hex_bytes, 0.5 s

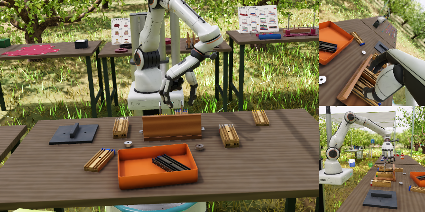R 62 520 1463, 0 100 -2, -100 0 -9, 62, tips 21 25 177, 34 108 178, 9 109 178, -14 58 94, -31 55 84. Base. Camera 667, -2 34 94, 100 5 0

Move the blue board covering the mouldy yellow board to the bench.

5FC7738E28067FF8FB8B6800800800800800800800800800800800800800800800800800800
